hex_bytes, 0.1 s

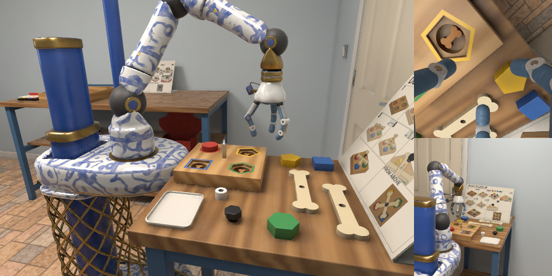R 177 234 763, -2 100 0, 100 2 4, 67, tips 0 -41 147, 36 21 147, -36 21 146. Base. Camera 336, -1 31 95, 100 2 0

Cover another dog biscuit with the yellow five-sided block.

7CC9058557FB7F986C862800800800800800800800800800800800800
